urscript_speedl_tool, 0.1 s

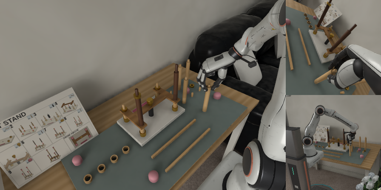R 295 592 722, -3 100 3, -98 -3 18, 14, tips 21 48 176, 34 83 178, 9 84 178, -14 61 79, -31 60 72. Base. Camera 781, -6 65 76, 100 9 0

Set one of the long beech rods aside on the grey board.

speedl(in_tool([0.000, 0.000, 0.000, 0.00, 0.00, 0.00]), a=5)
rq_move(255)
set_thumb([-0.005, -0.071, 0.020])
set_index([0.006, 0.026, 0.009])
set_middle([0.003, 0.040, 0.011])
set_ring([0.000, 0.000, 0.000])
set_little([0.000, 0.000, 0.000])
set_base([0.000, 0.000, 0.00])
